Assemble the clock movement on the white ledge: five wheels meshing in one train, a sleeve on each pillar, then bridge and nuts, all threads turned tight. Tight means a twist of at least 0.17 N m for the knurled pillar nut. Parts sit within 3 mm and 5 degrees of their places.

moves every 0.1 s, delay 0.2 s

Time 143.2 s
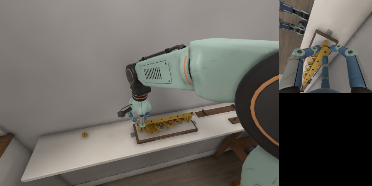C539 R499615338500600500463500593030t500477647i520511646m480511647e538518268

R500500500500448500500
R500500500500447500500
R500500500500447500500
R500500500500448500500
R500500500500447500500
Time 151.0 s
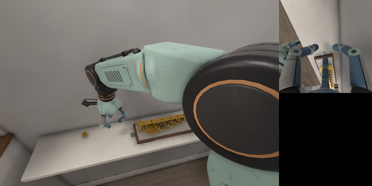C539 R465613337499600507540494591044t500470647i526515646m474515646e525524274

R470512499503482499500
R469511498502482499500
R469512498502483499500
R470512499503483499500
R469512499503482499500
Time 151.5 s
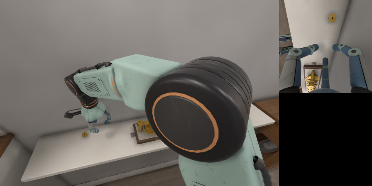C539 R449619336498599511508489599044t500470647i526515646m474515646e515530278

R469512499502482499500
R471513499502483499500
R473516499502484499500
R481518499502489499500
R489518499502494500500
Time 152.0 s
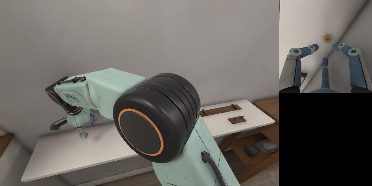C539 R433627336497599514475486596044t500470647i526515646m474515646e503539281

R495511500501497500500
hold
hold
hold
hold
hold
